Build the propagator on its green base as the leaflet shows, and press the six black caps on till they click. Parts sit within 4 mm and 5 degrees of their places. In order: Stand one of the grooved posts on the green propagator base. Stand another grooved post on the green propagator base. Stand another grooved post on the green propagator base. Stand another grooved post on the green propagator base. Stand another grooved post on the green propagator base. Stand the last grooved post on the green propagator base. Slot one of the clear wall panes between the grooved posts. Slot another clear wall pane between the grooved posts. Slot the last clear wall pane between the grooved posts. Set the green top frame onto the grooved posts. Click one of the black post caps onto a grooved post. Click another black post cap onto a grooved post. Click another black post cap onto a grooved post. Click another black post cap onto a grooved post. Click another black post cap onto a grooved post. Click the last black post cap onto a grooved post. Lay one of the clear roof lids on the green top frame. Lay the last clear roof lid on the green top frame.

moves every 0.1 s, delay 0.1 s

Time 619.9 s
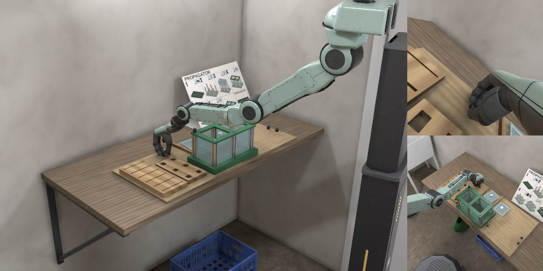C525 R455759764500600500423500564010t520542649i531571650m509571650r487548580e551681701

Rt500500499i500496500m500500499
Ri500495500
Rt500504499i499500500m499497499
Rt500509498i499500499m499494499r500500499
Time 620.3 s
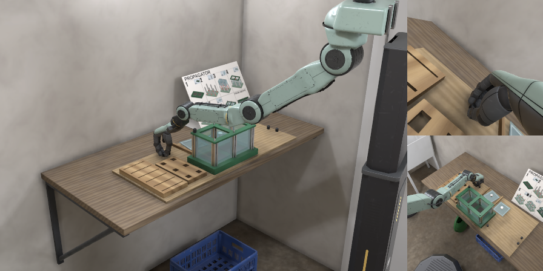C525 R455759764500600500423500564009t520542649i531568650m508571650r487548580e551681701

Rt501511498i499499499r500500496
Ri500497499m500495498
Rt500508498i500496499r500500496
R500499500r500500497
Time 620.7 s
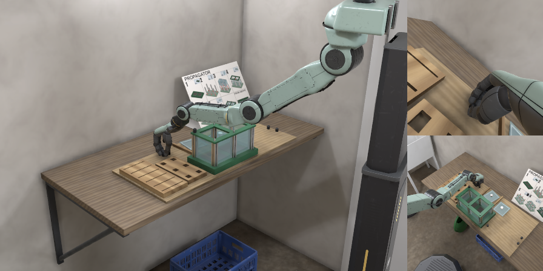C525 R456759764500600500423500564006t520544649i531569650m508570650r487548575e551681701

R500494500r500500497
R500487500m500494498r500501497
R503478500
R507471501500501500500r500501497
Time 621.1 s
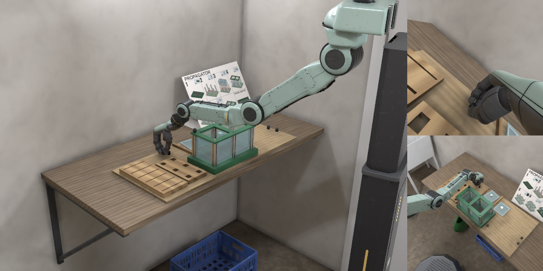C525 R456753764499600500423499564006t520544649i531569650m508570651r487549571e553684700

R516469502
R523469503500501500500t500510497m499493497r500501497
R530471503500502499500t500511497i499496499
R536472504r500502499
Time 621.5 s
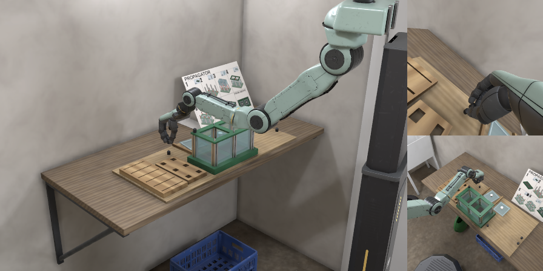C525 R465740765499600501425499566006t520544649i531569650m508569651r487550568e560692697

R541473505499501499500
R545473505499502499500i499495498m500493496
R547473505
R547473505499501499500
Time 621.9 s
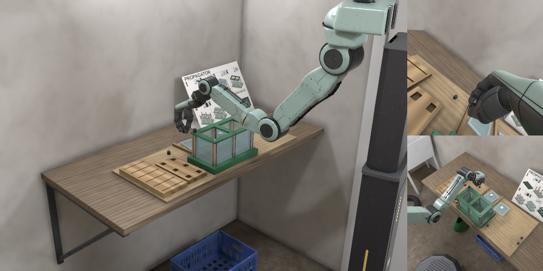C525 R484727767499600501426498567006t520544649i531568650m508569650r487552568e571699695

R545473505499502499500
R543474505
R539477505499501498500
R534483504499501498500
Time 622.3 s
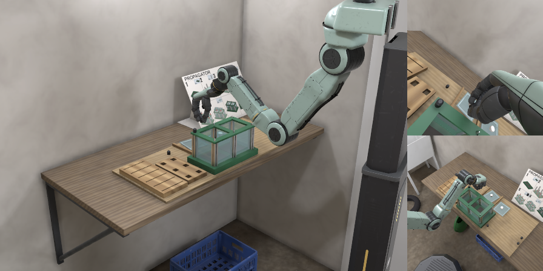C525 R503716769499600501428499569006t520544649i531568650m508569650r487552568e579702696

R528490504499501499500
R520501503499501499500
R513509502500501499500
R506510500t499509497i499497499m500494498r500500499
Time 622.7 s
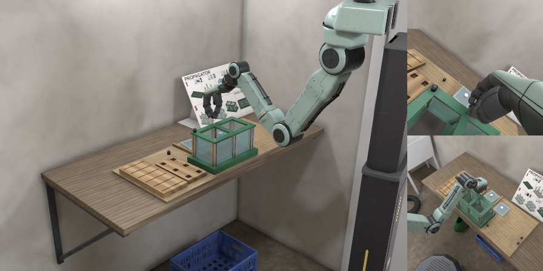C525 R513716770499600500429499570006t520544649i531568650m508569650r487552568e583704695

R501507500t499508497i499498499
hold
R500501500r500500501
Rt499508498
